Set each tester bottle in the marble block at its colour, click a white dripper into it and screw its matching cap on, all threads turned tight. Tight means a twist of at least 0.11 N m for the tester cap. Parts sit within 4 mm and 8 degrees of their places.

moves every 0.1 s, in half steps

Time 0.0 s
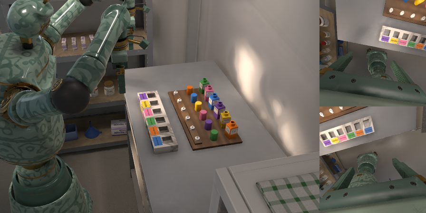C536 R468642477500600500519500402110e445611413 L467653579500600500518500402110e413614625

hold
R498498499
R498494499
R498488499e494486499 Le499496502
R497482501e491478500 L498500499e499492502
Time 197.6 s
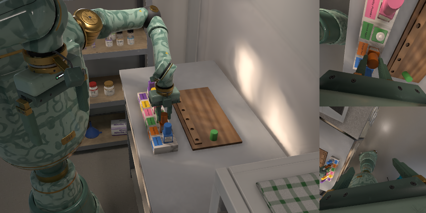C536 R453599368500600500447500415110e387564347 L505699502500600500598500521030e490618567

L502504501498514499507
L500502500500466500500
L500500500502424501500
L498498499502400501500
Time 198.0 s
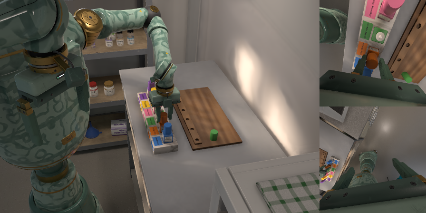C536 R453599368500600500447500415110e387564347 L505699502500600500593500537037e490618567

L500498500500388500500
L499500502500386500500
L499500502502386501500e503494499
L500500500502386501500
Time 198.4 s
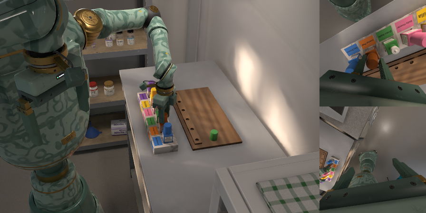C536 R453599368500600500447500415110e387564347 L505699502500600500536500593037e490618567

L501498498500388500500
L498500499500388500500
L499500502502386501500
L499500502501384503500
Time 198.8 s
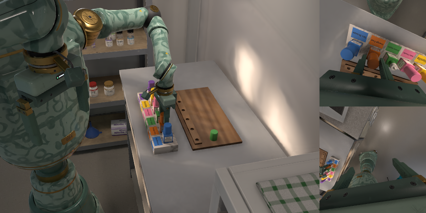C536 R453599368500600500447500415110e387564347 L505699502500600500456500590037e490618567

L500498500499384502500
L500498500502386501500
L498500499502388501500
L498500499502386501500
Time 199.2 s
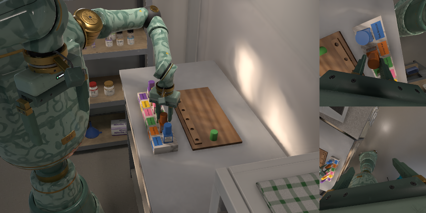C536 R453599368500600500447500415110e387564347 L505699502500600500404500527037e490618567

L500500500500386500500
L499500502500384500500
L499500502502384501500
L500498500501390503500
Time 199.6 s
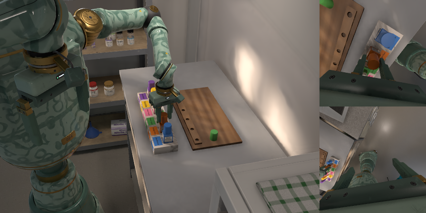C536 R453599368500600500447500415110e387564347 L505699502500600500416500446037e490618567

L500498500499410502500
L500500500500436500488
L498500499500488500500
L498500499500536500500e504496497
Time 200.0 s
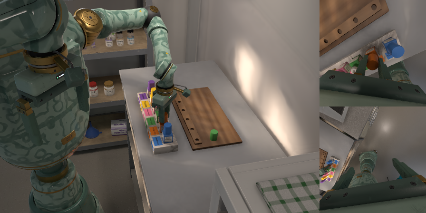C536 R453599368500600500447500415110e387564347 L505699502500600500447500415029e490619567

L498500499500578500500
L497500501500602500500
L497500501498612499494
L499500502498614499500
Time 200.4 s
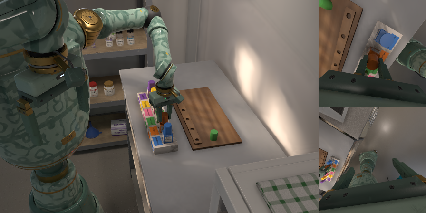C536 R453600368500600500447500415110e387564347 L505699501500600500406500467030e490618567

L499500502500614500500
L499500502500614500500
L499500502501616498500
L499500502501614498500
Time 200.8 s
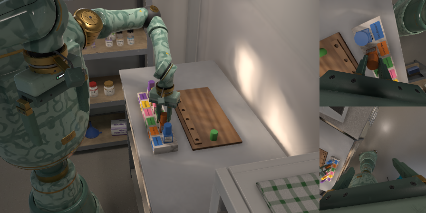C536 R453600368500600500447500415110e387564347 L505699502500600500412500548030e490618567

L500500500499614497500
L502500501498614499500
L502500501498614499500
L502500501499612497500e504492497
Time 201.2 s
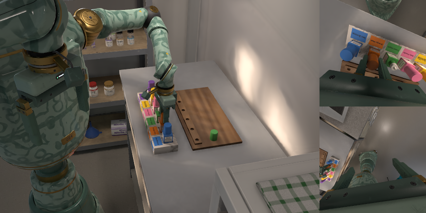C536 R453599368500600500447500415110e387564347 L505700502499600500477500597030e490619567

L500500500499612497500
L500500500499616497500
L500500500499616497500
L500500500498614499500
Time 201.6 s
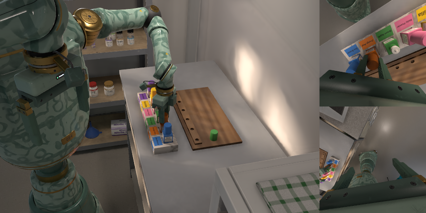C536 R453599368500600500447500415110e387563347 L505700502500600500556500583030e490618567

L500498500498614499500
L500498500498608499500
L500500500498590499500
L500500500498568499500
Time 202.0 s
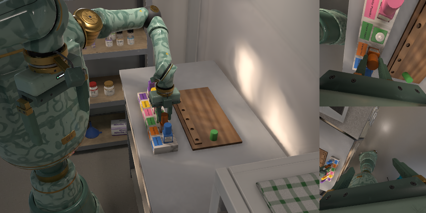C536 R453599368500600500447500415110e387563347 L505700502500600500598500521030e490618567

L499498497498536499500
L499498497500512500500
hold
hold
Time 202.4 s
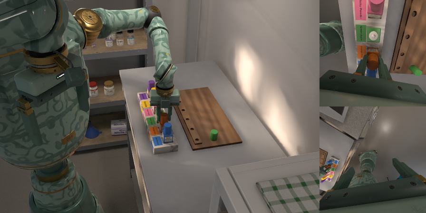C536 R453599368500600500447500415110e387563347 L505700502500600501600500504030e490618567

L500500500498476499510
L500500500498450499507
L500498500500420500500
L500498500500398500500
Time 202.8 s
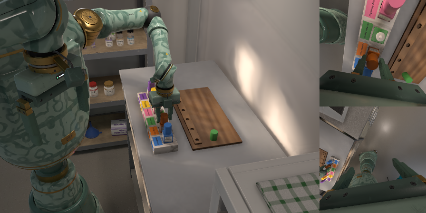C536 R453599368500600500447500415110e387563347 L505700502500600500593500537037e490618567

L500500500500388500500
L497500501502386501500
L497500501501386503500
L500500500500388500500
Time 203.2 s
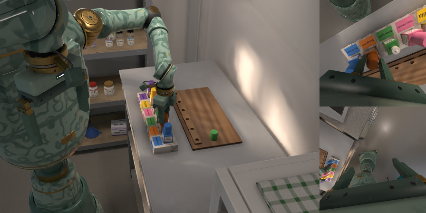C536 R453599368500600500447500415110e387563347 L505700502500600500536500593037e490619567

L500498500500386500500
L500498500502386501500
L500500500502388501500
L500500500502386501500
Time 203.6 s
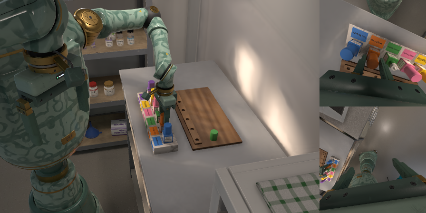C536 R453599368500600500447500415110e387563347 L505700502500600500456500590037e490619567

L499500502500384500500e503492499
L499500502500386500500
L500498500500386500500
L498498499501386503500
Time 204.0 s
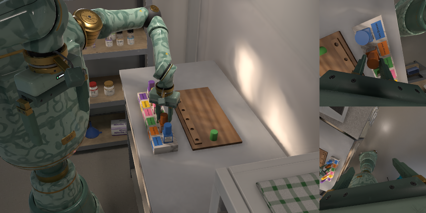C536 R453599368500600500447500415110e387564347 L505700502501600500404501526037e490618567

L498500499501386503500
L498500499501386503500
L500500500500386500500
L500498500500390500500
